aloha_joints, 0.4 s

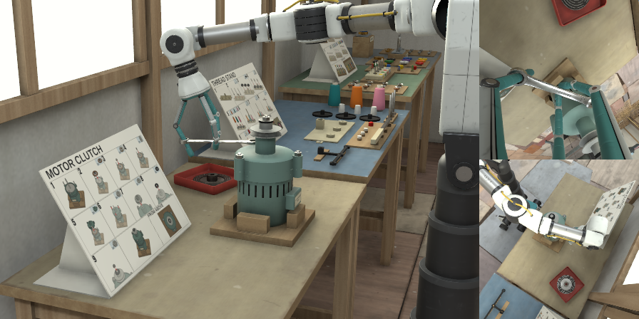R joints 83 24 -91 36 -91 101 -2, 633 -239 195, -32 -7 -94, -91 -23 33, 39, tips 0 -66 199, 5 2 198, -6 2 199. Torso joints 405. Base. Camera 59 1417 696, 28 -91 -29, -96 -29 1
[1.446, 0.412, -1.580, 0.628, -1.591, 1.763, -0.027, 0.22, 0.000, -0.066, 0.199, 0.005, 0.002, 0.198, -0.006, 0.002, 0.199, 0.405, 0.000, 0.000, 0.000]

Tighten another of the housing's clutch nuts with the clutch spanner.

[1.441, 0.437, -1.570, 0.618, -1.580, 1.763, 0.011, 0.14, 0.000, -0.065, 0.199, 0.002, 0.002, 0.197, 0.001, 0.003, 0.197, 0.405, 0.000, 0.000, 0.000]
